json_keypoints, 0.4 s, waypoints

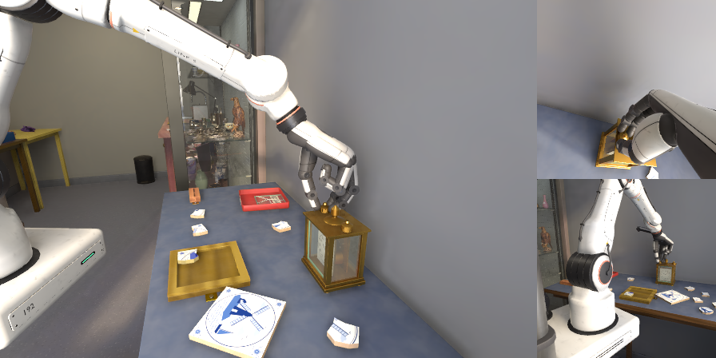R 731 160 157, -1 1 -100, 100 0 -1, 13, tips 21 49 176, 34 83 178, 9 85 178, -15 60 80, -31 59 73. Base. Camera 627 -439 398, -4 95 -30, 100 4 -1
{"arm": {"points": [732.7, 158.9, 276.6, 714.6, 159.7, 156.8, 748.0, 159.6, 156.4], "thumb": [21.2, 49.2, 176.4], "index": [33.9, 82.8, 178.2], "middle": [8.5, 85.1, 177.9], "ring": [-14.5, 59.7, 79.9], "little": [-31.1, 59.4, 72.6]}, "base": [0.0, 0.0, 0.000]}

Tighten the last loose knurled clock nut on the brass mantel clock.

{"arm": {"points": [732.7, 159.8, 276.4, 722.2, 163.0, 156.5, 741.5, 155.9, 156.4], "thumb": [22.4, 57.2, 173.8], "index": [32.7, 78.1, 176.7], "middle": [8.3, 80.3, 176.1], "ring": [-14.9, 60.8, 79.3], "little": [-30.3, 59.1, 73.2]}}
